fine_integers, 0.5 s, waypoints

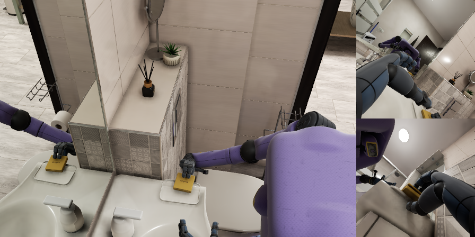R 485 -200 899, 5 100 0, 0 0 100, 28, tips 17 19 106, 26 62 106, 7 62 106. L 400 104 1076, 33 -95 0, -92 -32 -24, 83, tips 17 11 104, 26 -92 107, 7 -92 107. Camera 364 656 1985, 13 -73 -67, -98 -18 0
48491,-19976,89924,557,21945,21892,2797,1707,1854,10551,2632,6211,10628,718,6211,10628,40024,10382,107647,13637,-12415,16140,8260,1675,1078,10424,2632,-9175,10657,718,-9175,10657

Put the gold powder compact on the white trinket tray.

48280,-23011,91162,1805,22849,19969,1422,1719,2562,10438,2632,5859,10531,718,5942,10584,40032,10370,107640,13640,-12416,16136,8260,1674,1077,10424,2632,-9175,10657,718,-9175,10657
